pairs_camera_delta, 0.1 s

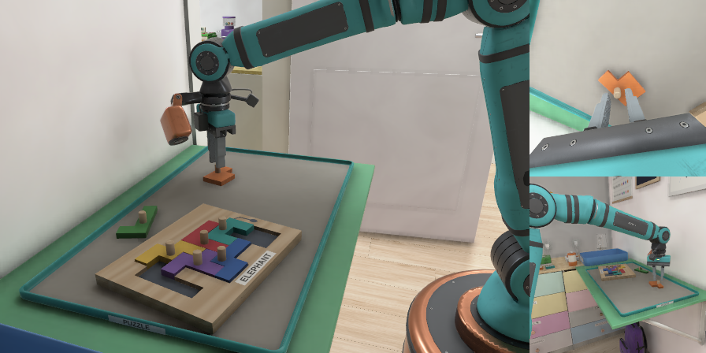R -109 -38 1019, 0 92 40, 49 35 -80, 27. Camera 416, 0 -92 -40

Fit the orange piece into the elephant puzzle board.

position x=+0 y=+13 z=+6
